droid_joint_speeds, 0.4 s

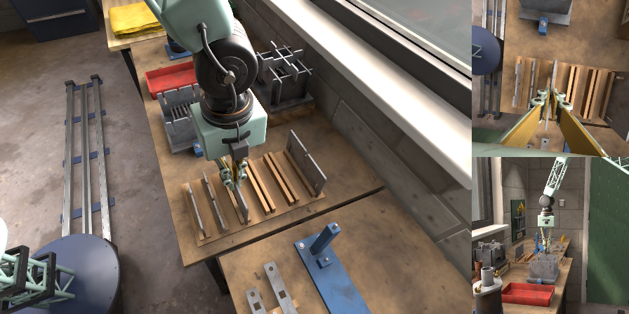R joints 11 50 106 0 23 -100, 774 -138 898, 1 0 -100, 100 -1 1, 4. Torso joints 244. Camera 679 -438 1429, 19 55 -81, 93 -37 -3

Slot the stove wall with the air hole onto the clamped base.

[0.00, -0.05, 0.01, 0.00, 0.04, 0.00, 1.00, 0.000]
